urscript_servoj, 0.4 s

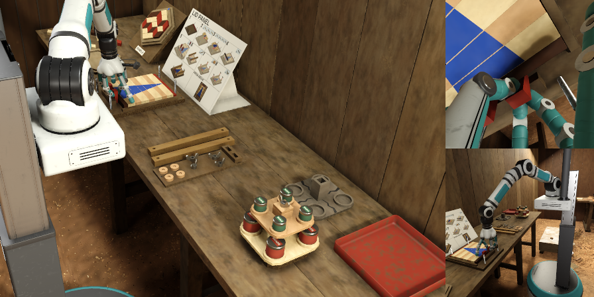R joints -65 63 70 -4 45 -114, 351 589 861, 5 0 -100, -100 -3 -5, 9, tips 0 -13 146, 100 -32 140, 7 10 145, -7 10 145, -89 -29 145. Torso joints 772. Base. Camera -169 -1157 1827, 42 72 -56, 88 -47 5
servoj([-1.1274, 1.1031, 1.2304, -0.0640, 0.7910, -1.9961])
rq_move(241)
set_thumb([0.000, -0.013, 0.146])
set_index([0.100, -0.032, 0.140])
set_middle([0.007, 0.010, 0.145])
set_ring([-0.007, 0.010, 0.145])
set_little([-0.089, -0.029, 0.145])
set_torso([0.772])
set_base([0.000, 0.000, 0.0000])

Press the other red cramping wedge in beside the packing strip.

servoj([-1.1269, 1.1127, 1.2257, -0.0638, 0.7903, -1.9966])
rq_move(255)
set_thumb([0.000, 0.002, 0.136])
set_index([0.100, -0.033, 0.140])
set_middle([-0.001, -0.001, 0.137])
set_ring([0.001, 0.000, 0.137])
set_base([0.000, 0.000, -0.0001])
